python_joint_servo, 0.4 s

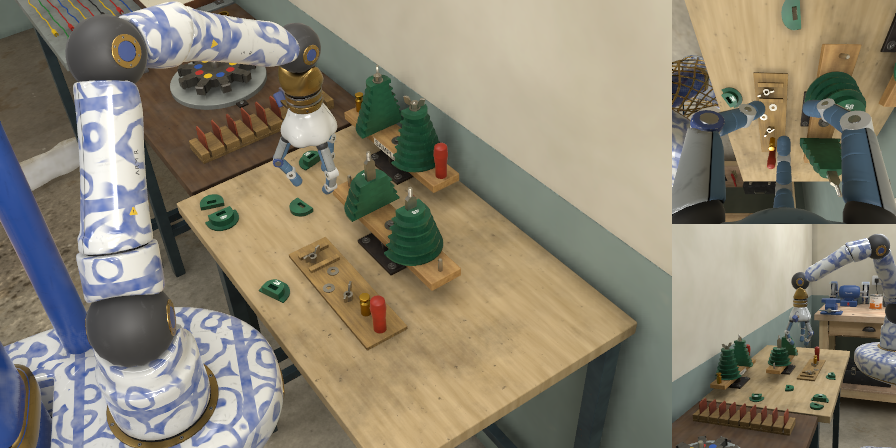R joints -83 30 -45 100 24 60 40, 361 346 169, 1 0 -100, 99 -17 1, 50, tips 0 -33 146, 29 16 147, -29 17 146. Torso joints 534. Base. Camera 242 -750 1040, 10 74 -67, 97 -21 -10
arm.servo_j([-1.450, 0.524, -0.785, 1.743, 0.414, 1.044, 0.693])
arm.gripper.move(0.050)
arm.move_thumb(0.000, -0.033, 0.146)
arm.move_index(0.029, 0.016, 0.147)
arm.move_middle(-0.029, 0.017, 0.146)
torso.move(0.534)
base.move(0.000, 0.000, 0.000)

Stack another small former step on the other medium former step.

arm.servo_j([-1.668, 0.639, -0.791, 1.772, 0.542, 0.958, 1.234])
